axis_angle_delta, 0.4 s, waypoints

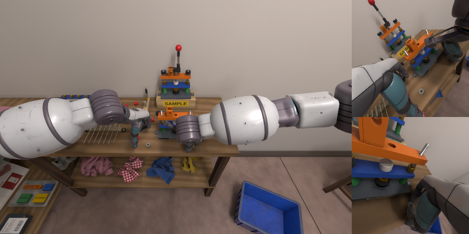R 614 -85 0, -7 7 -100, 76 -64 -10, 5, tips 24 39 133, 27 74 135, 9 55 82. L 617 147 93, -9 3 -100, -93 34 10, 71, tips 22 4 153, 21 -120 155, 9 -54 93. Base. Head 0 46. Camera 214 0 619, 69 0 -72, 0 -100 0

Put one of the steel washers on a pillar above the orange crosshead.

right position: -0.1 0.1 0.3; rotation: 0.10 0.93 0.35 0.2; gripper: 0.0; thumb: 0.0 0.2 -0.1; index: 0.0 -0.3 -0.1; middle: 0.0 0.1 -0.1
left position: 0.0 0.0 0.0; gripper: 4.8; thumb: 0.0 -1.6 0.0; index: 0.0 1.6 -0.1; middle: 0.0 0.0 0.0
base: 0.0 0.0 0.0
